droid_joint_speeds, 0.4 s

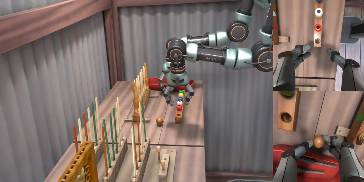R joints 12 -3 74 3 -78 -18, 511 -186 35, 14 11 -98, 94 30 17, 22, tips 0 -21 145, 12 19 146, -12 17 146. L joints 2 -5 98 8 -100 1, 429 161 107, 0 -22 -98, -100 0 0, 41, tips 0 30 146, 12 -28 147, -12 -28 146. Torso joints 857. Base. Camera 346 1371 613, 20 -92 -35, -98 -19 -7

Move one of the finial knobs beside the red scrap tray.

[0.01, -0.01, -0.04, -0.03, 0.01, 0.05, 0.94, 0.000, -0.005, 0.002, 0.000, 0.005, 0.002, 0.000, 0.004, 0.002, 0.00, 0.00, 0.00, 0.00, 0.00, 0.00, 0.67, 0.000, 0.000, 0.000, 0.000, 0.000, 0.000, 0.000, 0.000, 0.000, 0.000, 0.000, 0.000, 0.000]
